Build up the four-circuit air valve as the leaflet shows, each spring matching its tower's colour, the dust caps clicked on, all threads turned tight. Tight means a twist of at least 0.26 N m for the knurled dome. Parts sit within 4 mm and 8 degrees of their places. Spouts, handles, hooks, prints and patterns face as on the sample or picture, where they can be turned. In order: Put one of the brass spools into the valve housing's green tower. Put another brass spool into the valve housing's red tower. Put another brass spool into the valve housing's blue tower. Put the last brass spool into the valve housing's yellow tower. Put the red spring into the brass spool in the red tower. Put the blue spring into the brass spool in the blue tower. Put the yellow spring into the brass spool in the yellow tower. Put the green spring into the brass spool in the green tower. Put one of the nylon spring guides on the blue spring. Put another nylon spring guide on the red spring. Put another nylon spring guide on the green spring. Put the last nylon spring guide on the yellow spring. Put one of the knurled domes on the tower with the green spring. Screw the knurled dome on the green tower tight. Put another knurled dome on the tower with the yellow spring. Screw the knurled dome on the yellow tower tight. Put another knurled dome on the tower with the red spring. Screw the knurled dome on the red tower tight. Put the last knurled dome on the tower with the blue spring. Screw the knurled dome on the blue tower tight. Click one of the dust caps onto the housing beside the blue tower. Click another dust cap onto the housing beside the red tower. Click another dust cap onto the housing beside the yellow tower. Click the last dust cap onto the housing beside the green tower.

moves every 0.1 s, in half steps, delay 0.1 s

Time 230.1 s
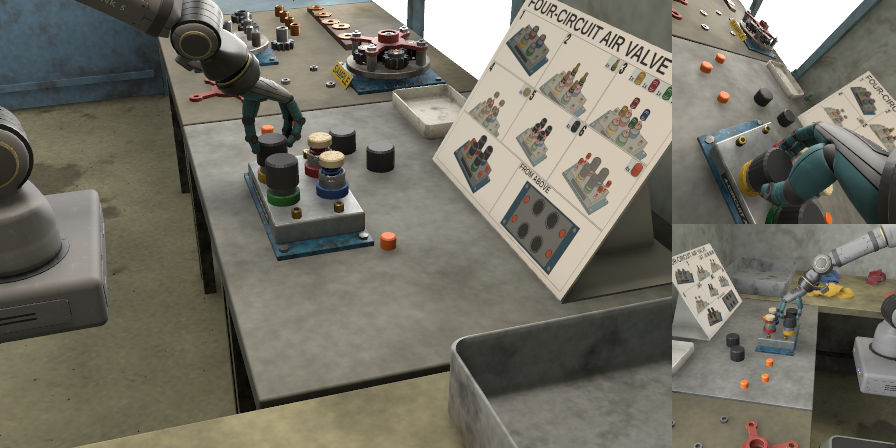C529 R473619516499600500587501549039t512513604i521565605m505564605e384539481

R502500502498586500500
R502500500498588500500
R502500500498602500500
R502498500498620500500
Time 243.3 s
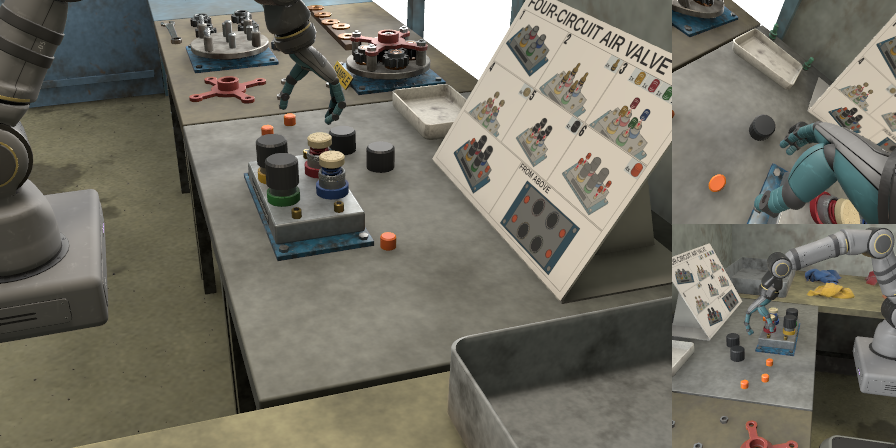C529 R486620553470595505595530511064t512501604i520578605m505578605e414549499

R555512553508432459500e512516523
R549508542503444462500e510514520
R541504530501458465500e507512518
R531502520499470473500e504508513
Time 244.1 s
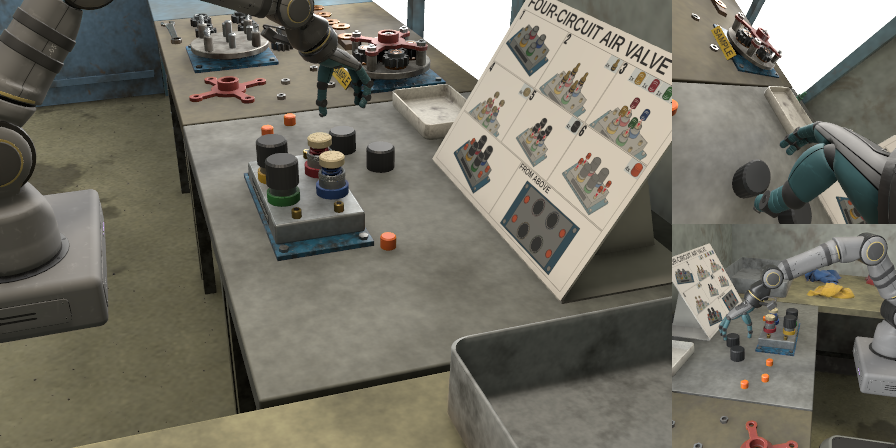C529 R499623564500600500582500558064t512501604i520578605m505578605e418553505

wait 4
R502514498
R502526498
R502534500
R500530500
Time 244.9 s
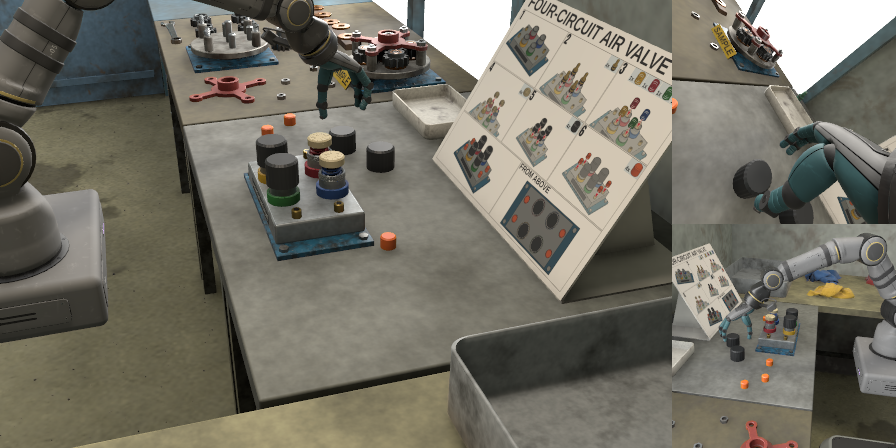C529 R500625564500600500582500557064t512501604i520578605m505578605e418554505

R500528500
R500526498
R500522498
R500514498
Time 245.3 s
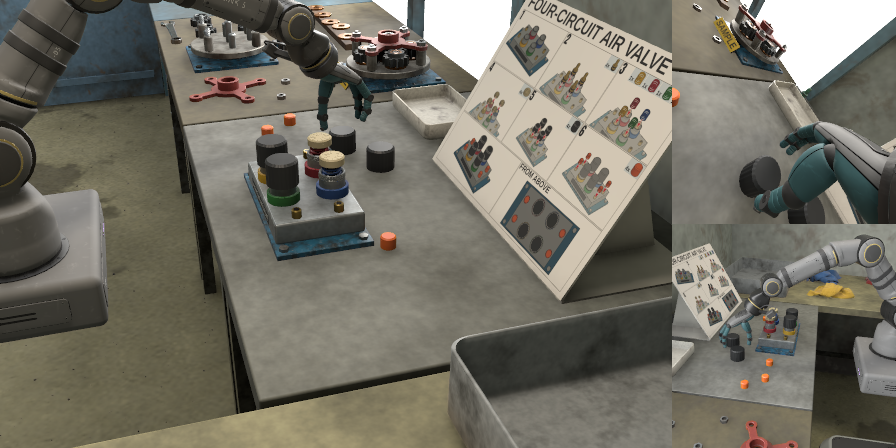C529 R500630564500600500582500557064t512501604i520578605m505578605e419555506

R500508498
hold
hold
hold
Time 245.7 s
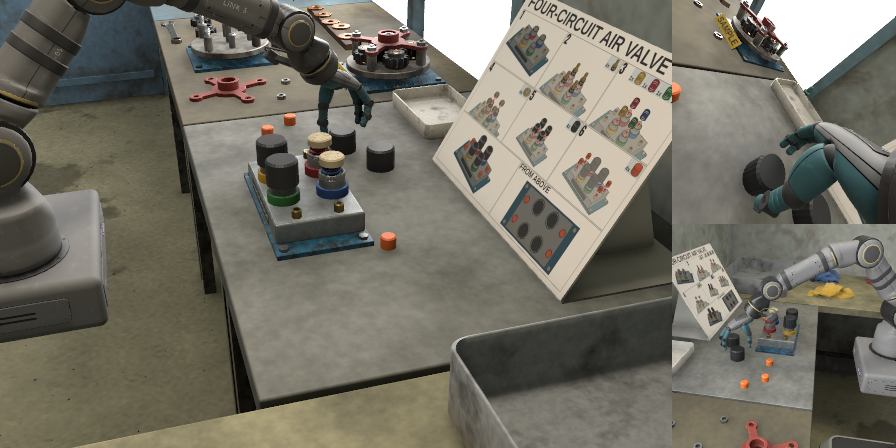C529 R500632564500600500582500557064t512501604i520578605m505578605e420555506

R500504498t500504500i500497500m500497500
R500510500t500506500i500495500m500495500
R500516500t500506500i500495500m500495500
R500516500t500506500i500495500m500495500
R500512498t500505500i500495500m500495500
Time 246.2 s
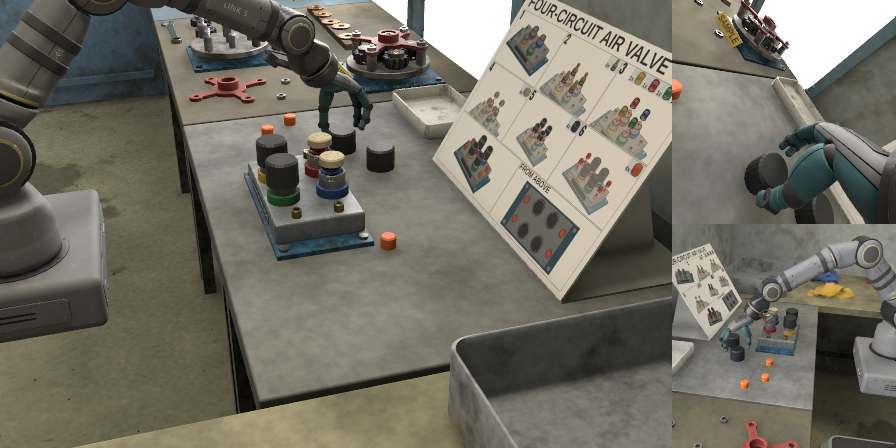C529 R500634564500600500582500557055t512506604i520574605m505573605e420556506

R500508498t500505500i500495500m500495500
Rt500505500i500495500m500495500
Ri500495500m500495500
Rt500499500i500495500m500495500
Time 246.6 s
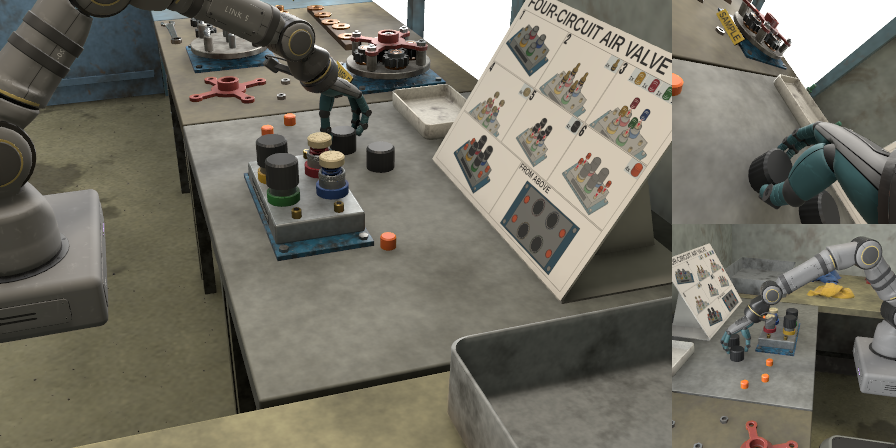C529 R500636564500600500582500557043t512511604i520568605m505567605e421556507

Rt501502500i500499500m500499500
Rt501509499i500498500m500498499
Rt501515498i499496499m500496498
Rt501515498i499494499m500495498
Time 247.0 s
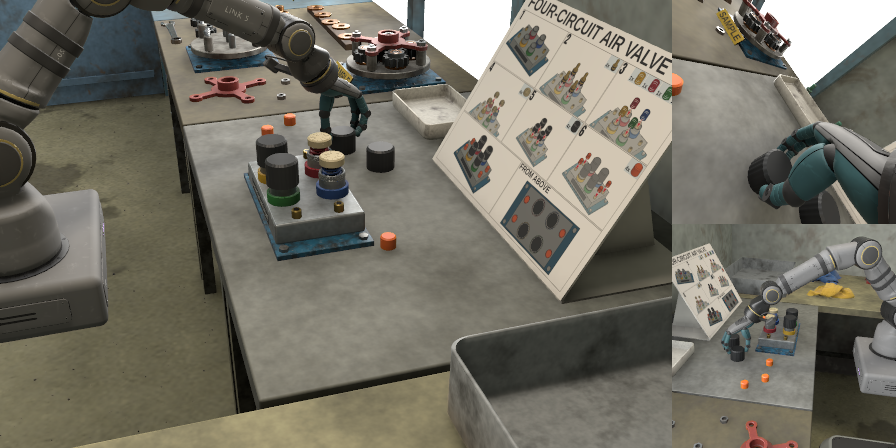C529 R500636564500600500582500557042t513511604i520566606m505565605e421556507

Rt501514498i499492499m500493499
hold
hold
R500492498
R500484498500498500500
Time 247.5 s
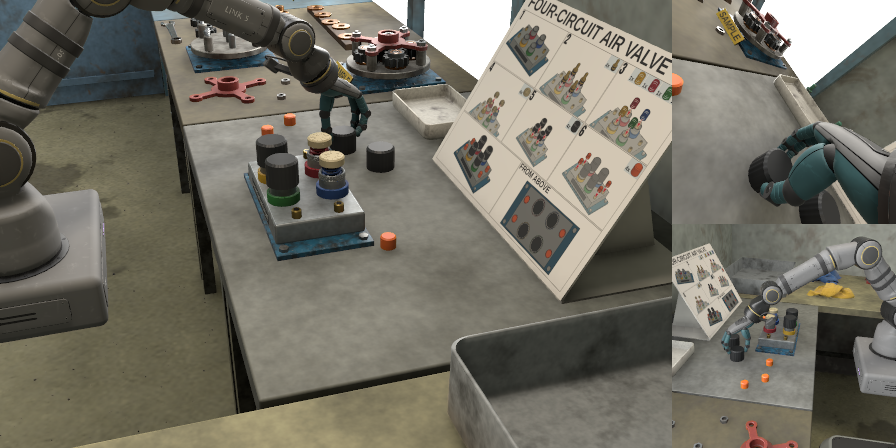C529 R500636564500600500582500557040t513513604i520566605m505565605e421556507

R501464496500492500500
R500444490500482500500
R497424475500470500500
R492412458500460500500
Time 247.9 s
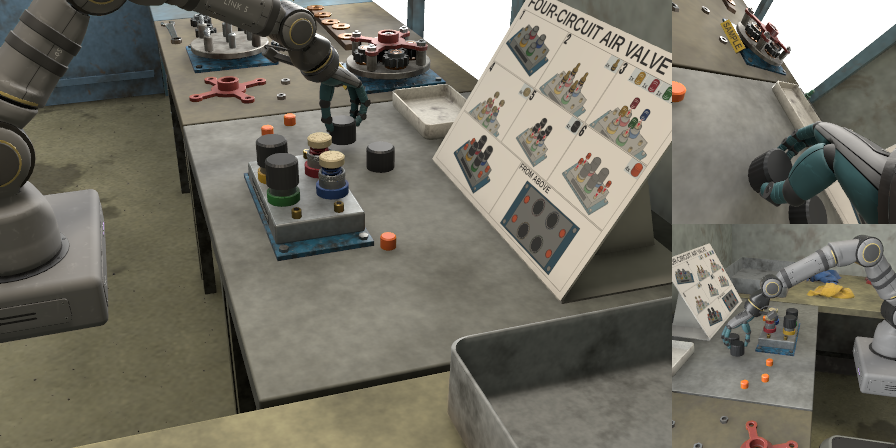C529 R499629564500600500578500562040t513513604i520566605m505565605e420555505

R487410432502454500500
R482418413502452500500
R479432396502450502500
R477446388500450502500
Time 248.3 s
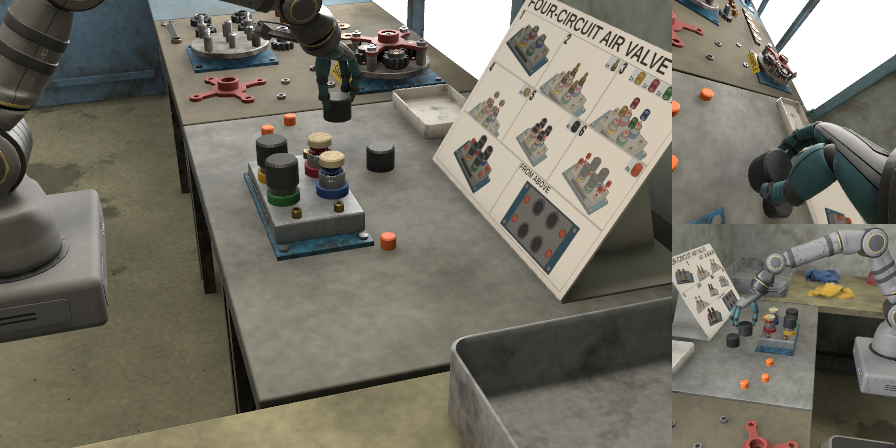C529 R497615552500600500559500580040t513513604i520566605m505565605e418550493

R477458386500450502500
R477468386500450500500t500514498m500493498
R479480396502450500500
R481488409502452502500
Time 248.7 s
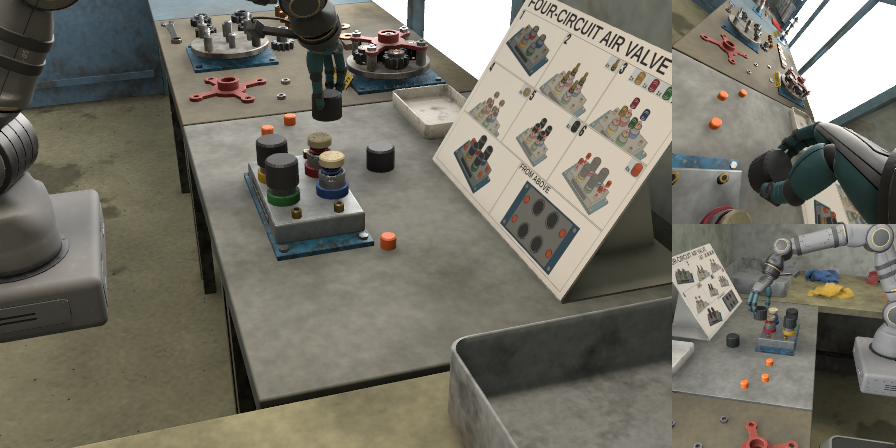C529 R493608533501600500534500594040t513513604i520566605m505565605e415547483

R487502430500458502500
R491510451500468502500
R495512473500480502500
R498510487
